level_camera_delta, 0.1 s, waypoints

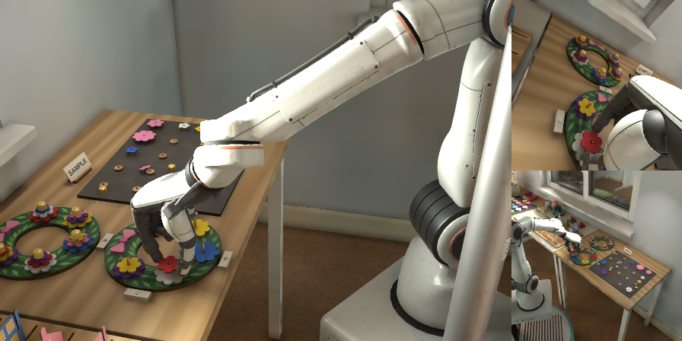R -160 638 771, 0 100 0, -81 0 59, 21, tips 21 36 177, 21 94 178, 10 62 98, -14 58 87, -30 57 79. Base. Camera 683, -1 52 86, 100 2 0

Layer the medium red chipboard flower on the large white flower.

R500506500500500500485t500505499i501495499m500500501r500500501l501500500 B500500500
